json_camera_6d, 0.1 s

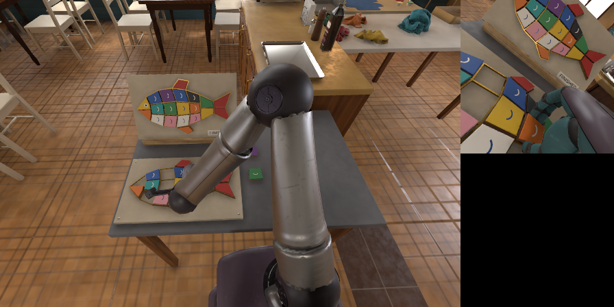R -137 107 764, 1 45 89, -3 -89 45, 35, tips 16 20 125, 24 71 126, 6 70 125, -10 43 56, -22 42 51. Base. Head -3 52. Camera 704, 0 -62 -79
{"arm": {"position": [-0.137, 0.107, 0.764], "rotation": [-0.999, 0.031, -0.009, -0.032, -0.893, 0.449], "gripper": 0.035, "thumb": [0.016, 0.020, 0.125], "index": [0.024, 0.071, 0.126], "middle": [0.006, 0.070, 0.125], "ring": [-0.010, 0.043, 0.056], "little": [-0.022, 0.042, 0.051]}, "base": [0.000, 0.000, 0.000], "head": [-0.049, 0.903]}

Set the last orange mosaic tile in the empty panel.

{"arm": {"position": [-0.137, 0.107, 0.763], "rotation": [-0.999, 0.031, -0.008, -0.032, -0.893, 0.449], "gripper": 0.044, "thumb": [0.016, 0.015, 0.125], "index": [0.024, 0.076, 0.126], "middle": [0.006, 0.075, 0.125], "ring": [-0.011, 0.042, 0.056], "little": [-0.021, 0.042, 0.050]}, "base": [0.000, 0.000, 0.000], "head": [-0.052, 0.902]}
